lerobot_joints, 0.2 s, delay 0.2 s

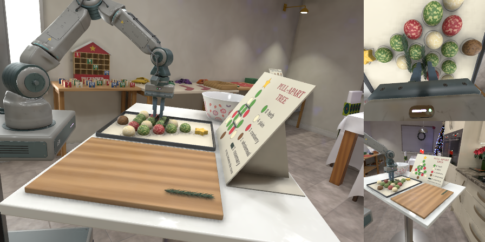R joints -45 36 -59 110 37 55 75, 527 4 56, 0 -1 -100, -96 28 0, 15. Torso joints 507. Base. Camera 412 -912 303, 22 93 -28, 97 -20 10
{"j1.pos": -44.7, "j2.pos": 36.2, "j3.pos": -58.5, "j4.pos": 109.9, "j5.pos": 37.4, "j6.pos": 55.3, "j7.pos": 74.6, "grip.pos": 14, "t1.pos": 506.9, "forward.pos": 0.0, "left.pos": 0.0, "turn_left.pos": 0.0}

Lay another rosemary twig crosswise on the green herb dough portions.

{"j1.pos": -44.6, "j2.pos": 36.5, "j3.pos": -58.4, "j4.pos": 110.0, "j5.pos": 37.4, "j6.pos": 55.1, "j7.pos": 74.6, "grip.pos": 26, "t1.pos": 507.0, "forward.pos": 0.1, "left.pos": 0.0, "turn_left.pos": 0.0}
